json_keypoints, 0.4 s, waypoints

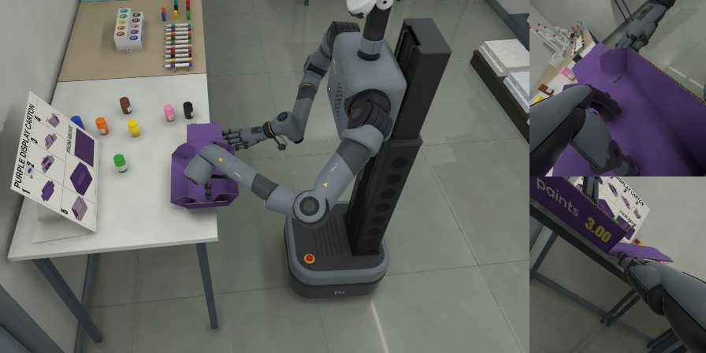R 436 -75 758, 38 -3 -93, 92 -5 38, 27, tips 58 103 74, 33 141 99, 6 153 102, -22 144 97. L 559 131 818, 2 -1 -100, -6 100 -1, 74, tips 17 0 123, 28 -90 125, 6 -91 124, -17 -91 121. Base. Camera 453 1104 1989, -6 -65 -76, -100 7 2
{"right": {"points": [390.4, -71.6, 869.3, 413.6, -73.6, 749.2, 457.5, -76.2, 767.1], "thumb": [58.3, 103.0, 73.7], "index": [33.1, 141.0, 98.8], "middle": [5.6, 152.9, 101.7], "ring": [-21.9, 144.1, 97.1]}, "left": {"points": [556.8, 132.4, 938.4, 555.6, 177.6, 817.8, 561.6, 84.2, 819.0], "thumb": [17.3, -0.4, 123.5], "index": [27.5, -90.5, 125.0], "middle": [5.6, -90.7, 124.3], "ring": [-16.6, -91.3, 120.8]}, "base": [0.0, 0.0, 0.000]}

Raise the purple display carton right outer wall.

{"right": {"points": [420.5, -85.9, 902.5, 430.2, -85.0, 780.5, 475.8, -77.0, 793.7], "thumb": [58.9, 102.9, 74.2], "index": [33.1, 142.7, 95.8], "middle": [5.6, 153.0, 101.6], "ring": [-22.2, 144.1, 97.0]}, "left": {"points": [557.0, 138.4, 925.1, 555.4, 173.0, 803.7, 560.2, 94.5, 806.7], "thumb": [16.4, -4.9, 123.5], "index": [27.5, -89.9, 125.0], "middle": [5.6, -90.3, 124.4], "ring": [-16.1, -91.2, 120.8]}}
